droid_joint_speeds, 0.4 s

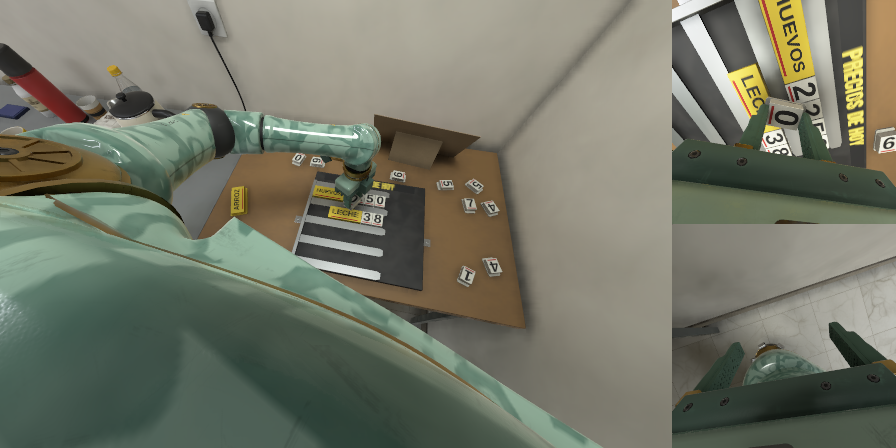R joints -27 5 -10 70 134 58 94, 55 -313 562, -3 -39 -92, -96 -23 13, 110. L joints 58 38 -78 96 90 -98 -12, 436 183 863, 0 0 -100, 98 -18 0, 39. Torso joints 399. Base. Head 32 63. Camera 100 33 1415, 39 24 -89, 53 -85 0

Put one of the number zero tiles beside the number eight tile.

[0.00, 0.00, 0.00, 0.00, 0.00, 0.00, 0.00, 0.00, 0.10, -0.76, -0.12, -0.48, -0.02, -0.11, 1.32, 0.74, 0.000, 0.000, 0.000, 0.000, 0.00, 0.00]
